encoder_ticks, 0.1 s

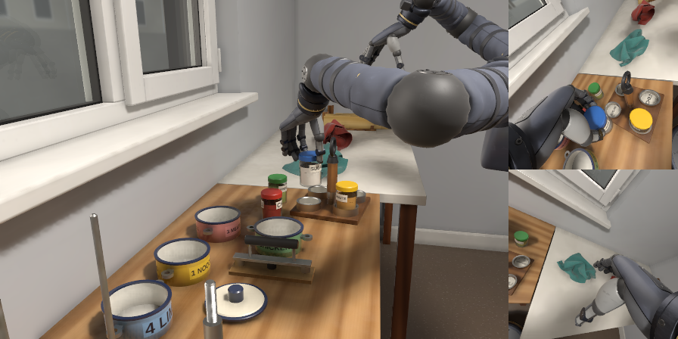R joints 119 37 -80 121 -92 98 -96, 431 -89 332, 0 0 -100, 100 0 0, 96, tips 15 -12 123, 21 106 124, 4 106 125, -13 107 122, -28 104 102. L joints 107 86 -100 125 93 -57 22, 439 281 170, -8 -18 -98, -92 38 1, 45, tips 15 -17 124, 21 -76 125, 4 -77 126, -13 -70 122, -27 -88 110. Torso joints 603. Camera -39 1083 413, 60 -75 -28, -78 -62 -3
3407,2467,1138,3428,996,3161,953,96,15,-12,123,21,106,124,4,106,125,-13,107,122,-28,104,102,3265,3022,905,3473,3108,1405,2294,45,15,-17,124,21,-76,125,4,-77,126,-13,-70,122,-27,-88,110,603

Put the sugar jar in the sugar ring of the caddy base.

3408,2467,1139,3427,998,3162,952,96,15,-12,123,21,106,124,4,106,125,-13,107,122,-28,104,102,3276,2937,815,3460,3026,1485,2383,30,16,-34,121,21,-66,124,4,-71,124,-13,-70,122,-27,-89,109,602
